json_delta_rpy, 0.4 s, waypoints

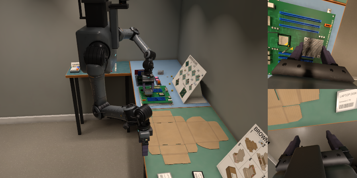R 313 -448 97, 0 0 -100, 24 -97 0, 94. L 306 276 67, 4 -24 -97, -98 -17 1, 60. Base. Camera 372 -1369 897, -10 89 -45, 99 11 -1

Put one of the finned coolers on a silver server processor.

{"right": {"position": {"x": 0.1, "y": 0.0, "z": 0.0}}, "left": {"position": {"x": -0.3, "y": 0.2, "z": -13.6}, "rotation": {"roll": 0.0, "pitch": -0.1, "yaw": 0.0}, "grip": 0.57}}
